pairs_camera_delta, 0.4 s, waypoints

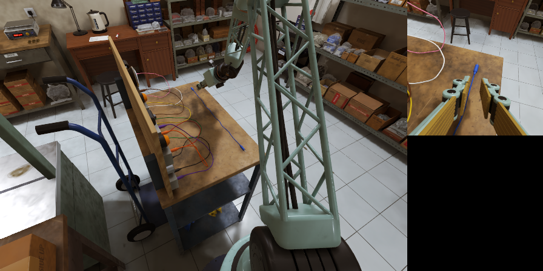R -13 -309 1190, -43 4 90, 81 -42 41, 24. Camera 1585, 0 -69 -73

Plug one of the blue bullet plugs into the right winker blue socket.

position x=-50 y=-14 z=+76 rotation rx=+11.1 ry=+2.0 rz=+11.3
